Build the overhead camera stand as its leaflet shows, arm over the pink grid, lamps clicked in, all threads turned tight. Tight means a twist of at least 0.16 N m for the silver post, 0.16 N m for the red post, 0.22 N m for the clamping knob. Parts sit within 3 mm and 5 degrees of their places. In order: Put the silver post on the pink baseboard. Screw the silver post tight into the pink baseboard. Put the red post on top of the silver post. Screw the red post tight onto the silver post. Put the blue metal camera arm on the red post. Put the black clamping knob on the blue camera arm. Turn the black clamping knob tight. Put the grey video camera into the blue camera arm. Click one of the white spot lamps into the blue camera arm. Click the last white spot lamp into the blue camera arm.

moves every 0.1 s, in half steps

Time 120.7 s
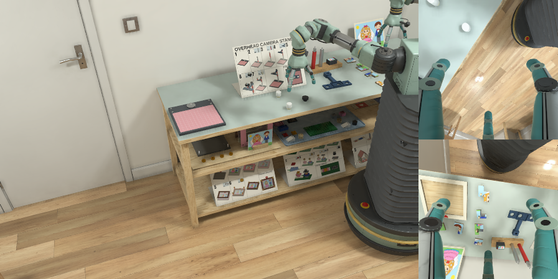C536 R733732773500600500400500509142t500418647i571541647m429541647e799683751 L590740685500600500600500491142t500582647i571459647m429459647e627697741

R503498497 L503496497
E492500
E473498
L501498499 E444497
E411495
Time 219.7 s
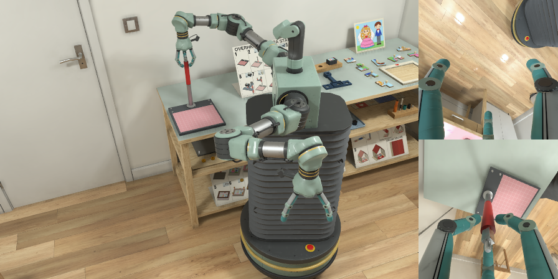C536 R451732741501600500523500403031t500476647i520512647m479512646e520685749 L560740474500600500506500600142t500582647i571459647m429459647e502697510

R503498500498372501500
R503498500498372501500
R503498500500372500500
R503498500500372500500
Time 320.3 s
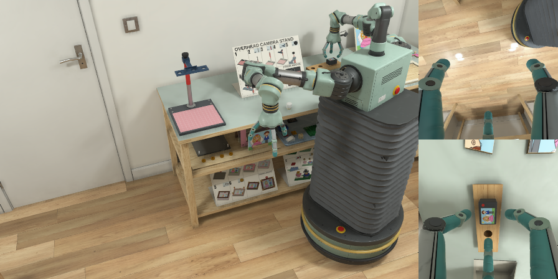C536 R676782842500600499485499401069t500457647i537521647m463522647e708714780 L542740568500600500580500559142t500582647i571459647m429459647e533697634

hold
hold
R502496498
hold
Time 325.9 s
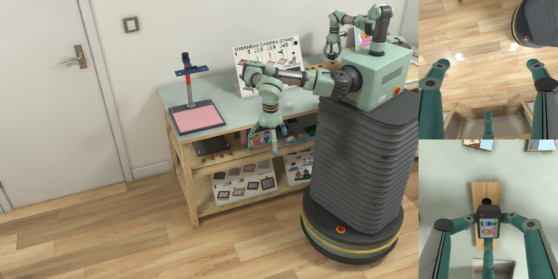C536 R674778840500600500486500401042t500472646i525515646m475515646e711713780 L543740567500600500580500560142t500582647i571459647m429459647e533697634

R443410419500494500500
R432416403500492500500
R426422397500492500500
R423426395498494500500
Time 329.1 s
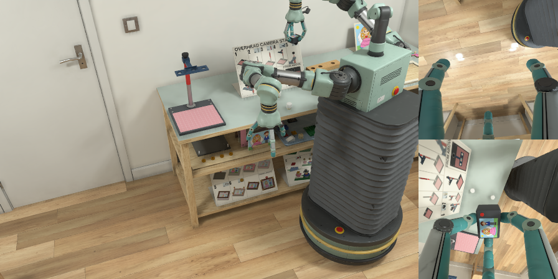C536 R592703735500600500508500400041t500472647i526515646m476515646e659662746 L540740567500600500581500559142t500582647i571459647m429459647e531697634

B504521493
B506527491
R502498498500498500500 B507532490
B507537489
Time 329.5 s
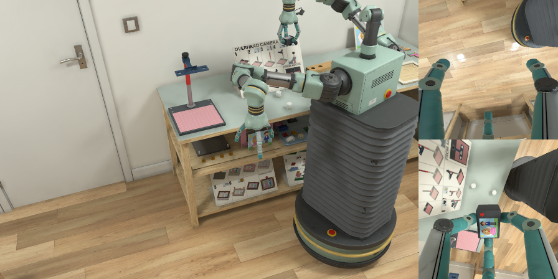C536 R583703732500600500506500400041t500472647i526515646m476515646e652662742 L526740565500600500582500557142t500582647i571459647m429459647e521697632

Rt501517494i481486491m515489493 B508541488
B510545486
B511549485
B511553483
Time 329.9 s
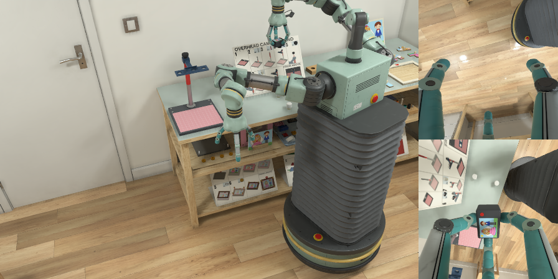C536 R568703727500600500503500400042t500472647i526515646m475514646e638662735 L505740563500600500584500554142t500582647i571459647m429459647e503697631

B512557482
B513560482
R502496498 B513562481
B513563480
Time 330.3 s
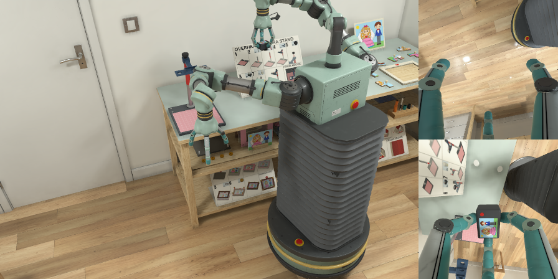C536 R549703722500600500497500400042t500472647i526515646m475514646e620662726 L477741562500600500587500549142t500582647i571459647m429459647e479697629

B514565480
B514567480
B514568479
B515568479
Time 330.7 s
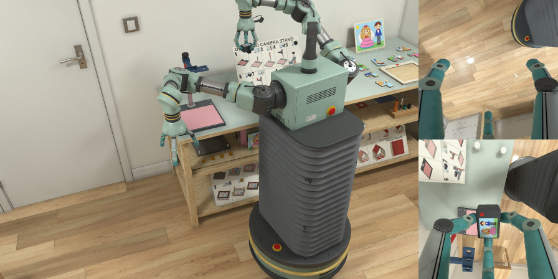C536 R528703718500600500491500400042t500472647i526515646m475514646e599662717 L446740562500600500590500543142t500582647i571459647m429459647e453697629

B515567479
B514566479
B514566480
B514564480
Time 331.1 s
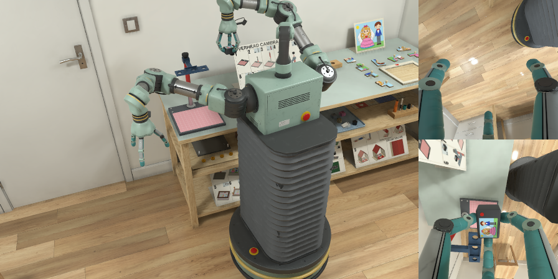C536 R506703715500600500485500401042t500472647i526515646m475514646e577662710 L416740564500600500593500538142t500582647i571459647m429459647e426697631

B513562481
Rt501517493m514490494 B512559482
B512557483
B512554483
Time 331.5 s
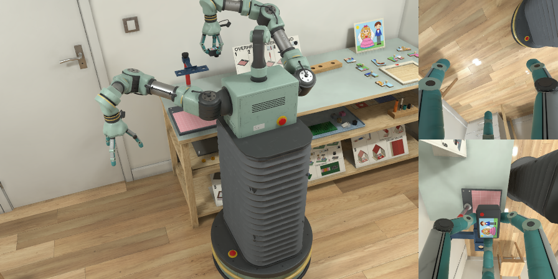C536 R487703713500600500480500402042t500472647i526515646m475514646e557662705 L388740568500600500594500533142t500582647i571459647m429459647e402697634

B511550484
B509546486
B508541488
B508537489
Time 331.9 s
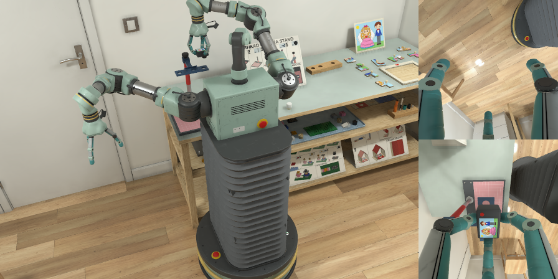C536 R472703713500600500476500403042t500472647i526515646m475514646e542662702 L368741571500600500596500529142t500582647i571459647m429459647e383697637

B507532490
B505527491
B504522493
B503517495
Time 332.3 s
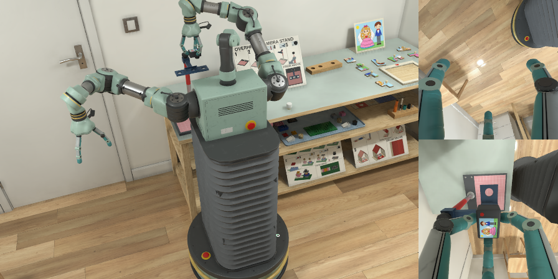C536 R464703713500600500474500404042t500472647i526515646m475514646e532662700 L356740574500600500596500527142t500582647i571459647m429459647e372697640

B502511497
hold
Rt501517493i480485490m514491494
hold
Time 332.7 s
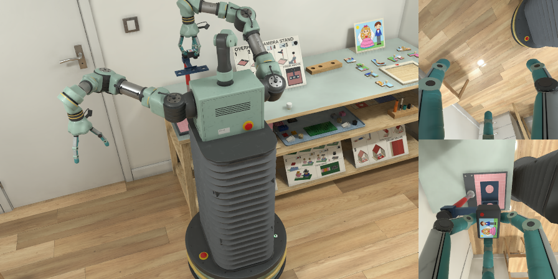C536 R463703713500600500473500404042t500472647i526515646m475514646e530662699 L354740574500600500596500527142t500582647i571459647m429459647e369697640

hold
hold
R484514491500496500500
R475532483499494498500
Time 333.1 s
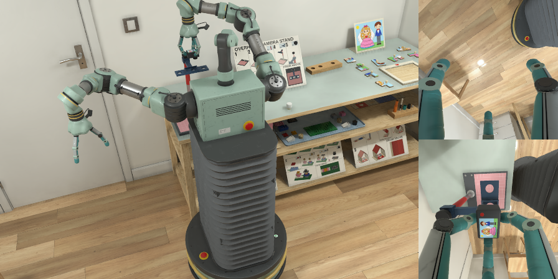C536 R462704713500600500474500403042t500472647i526515646m475514646e529663699 L354740574500600500596500527142t500582647i571459647m429459647e369697640

R477550482499492498500 L504496499
R488552489
R498536494500496500500
R503516497
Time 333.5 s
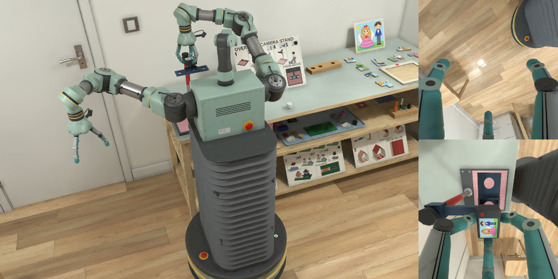C536 R458713711501600500478500402042t500472647i526515646m475514646e526668702 L354740574500600500596500527142t500582647i571459647m429459647e369697640

Rt501517493i481485491m513491494
hold
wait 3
R504498501
hold
